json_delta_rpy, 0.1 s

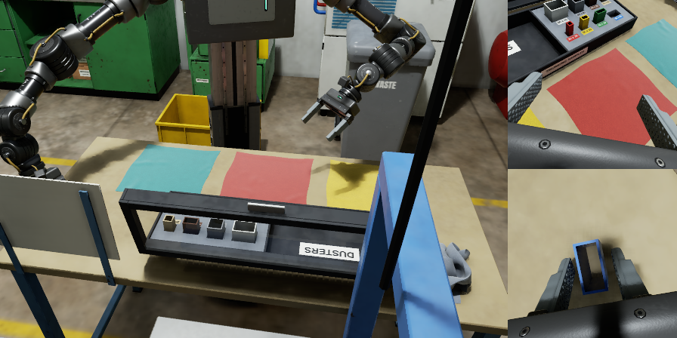R 495 -608 53, 30 30 -91, 70 -71 -1, 43. L 457 167 219, 28 -77 -57, -94 -34 0, 110. Base. Camera 1502 -243 884, -79 16 -60, 20 98 0

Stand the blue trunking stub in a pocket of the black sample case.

{}
